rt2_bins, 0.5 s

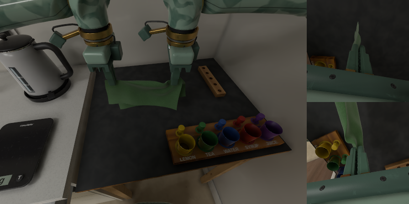R 463 -63 1073, 2 -1 -100, 100 0 2, 2. L 460 126 1074, 1 0 -100, 100 1 1, 2. Base. Head 0 50. Camera 157 1 1334, 64 0 -77, 0 -100 0

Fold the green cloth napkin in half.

0 108 161 118 128 128 128 244 110 160 119 127 129 126 255 128 128 128 128 128
